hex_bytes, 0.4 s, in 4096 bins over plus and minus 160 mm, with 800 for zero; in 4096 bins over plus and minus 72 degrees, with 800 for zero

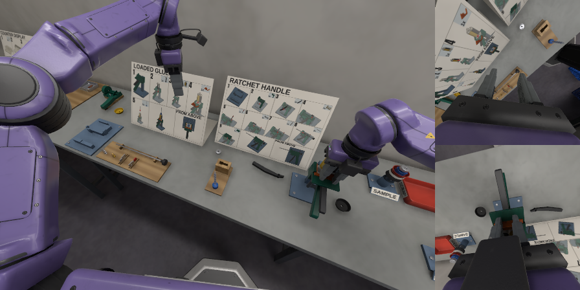R 328 433 247, 0 100 -1, -92 0 38, 23. L -128 296 501, 0 100 0, 13 0 -99, 46. Base. Camera 607, 0 76 65, 100 0 0

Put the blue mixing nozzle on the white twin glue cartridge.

8417FE7B88008008009E2800800800800800800839800800800
